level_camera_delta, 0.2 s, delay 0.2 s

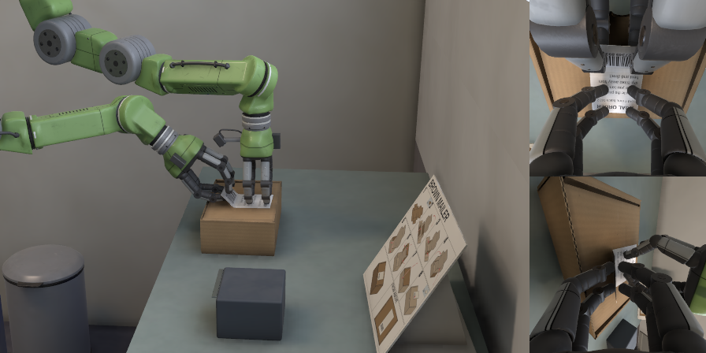R -80 638 1623, 77 63 -6, 63 -78 -6, 4, tips 18 -11 147, 18 9 146, -18 8 146, -18 -11 147. L -10 649 1619, 3 100 0, 8 0 100, 25, tips 18 21 147, 18 -21 147, -18 -21 147, -18 21 147. Base. Camera 1519, 0 35 94, 100 0 0

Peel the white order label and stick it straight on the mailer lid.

R499498501500500500543t501475499i500522501m500522501r500475498 L498509501500500501503t500501500i500497501m500501500r500499501 B500500500
